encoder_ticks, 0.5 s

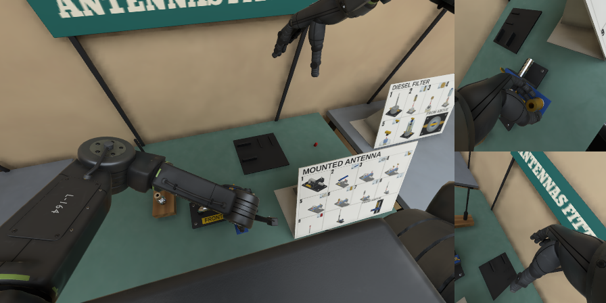R joints 141 70 -110 120 -77 72 -154, 441 -244 518, 0 1 -100, 91 42 0, 81, tips 13 -10 103, 18 89 104, 3 90 105, -11 90 102, -24 88 86. L joints 71 -2 -115 113 50 -80 107, 241 -97 119, -40 12 -91, -87 27 42, 30, tips 13 -18 104, 20 -61 106, 5 -61 105, -9 -34 55, -18 -33 50. Torso joints 910. Base. Head -14 55. Camera 124 -21 709, 56 -14 -82, -24 -97 0
3650,2850,792,3411,1170,2869,292,81,13,-10,103,18,89,104,3,90,105,-11,90,102,-24,88,86,2860,2028,744,3335,2621,1141,3271,30,13,-18,104,20,-61,106,5,-61,105,-9,-34,55,-18,-33,50,910,0,0,2048,1890,2673

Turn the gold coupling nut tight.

3650,2849,792,3412,1170,2868,293,81,13,-10,103,18,89,104,3,90,105,-11,90,102,-24,88,86,2932,1951,691,3308,2795,1115,4000,30,13,-18,104,19,-60,105,6,-61,105,-9,-34,55,-18,-33,49,910,0,0,2048,1890,2673
